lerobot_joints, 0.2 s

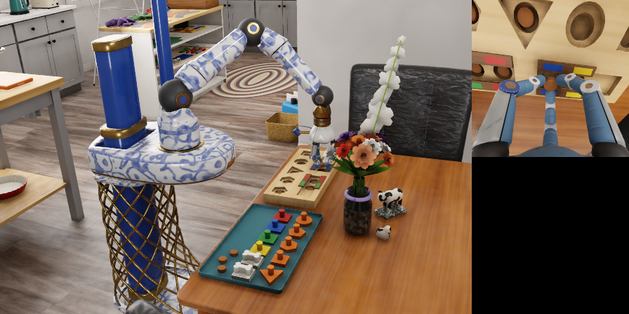R joints -57 55 -35 95 44 44 -67, 479 265 791, -1 1 -100, 38 92 0, 20, tips 0 -18 146, 16 9 146, -15 9 146. Torso joints 533. Base. Camera 943 -1432 1604, -39 83 -41, 91 40 -6
{"j1.pos": -56.5, "j2.pos": 55.4, "j3.pos": -34.6, "j4.pos": 95.3, "j5.pos": 43.6, "j6.pos": 43.8, "j7.pos": -67.1, "grip.pos": 14, "thumb_x.pos": 0.0, "thumb_y.pos": -17.7, "thumb_z.pos": 146.3, "index_x.pos": 16.0, "index_y.pos": 9.3, "index_z.pos": 146.2, "middle_x.pos": -15.4, "middle_y.pos": 9.3, "middle_z.pos": 146.1, "t1.pos": 532.5, "forward.pos": 0.0, "left.pos": 0.0, "turn_left.pos": 0.0}

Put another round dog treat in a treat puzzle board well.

{"j1.pos": -56.2, "j2.pos": 55.7, "j3.pos": -34.3, "j4.pos": 95.3, "j5.pos": 43.8, "j6.pos": 43.5, "j7.pos": -67.3, "grip.pos": 15, "thumb_x.pos": 0.0, "thumb_y.pos": -18.7, "thumb_z.pos": 146.2, "index_x.pos": 17.0, "index_y.pos": 10.3, "index_z.pos": 146.2, "middle_x.pos": -16.4, "middle_y.pos": 9.3, "middle_z.pos": 146.1, "t1.pos": 532.5, "forward.pos": 0.1, "left.pos": -0.1, "turn_left.pos": 0.0}
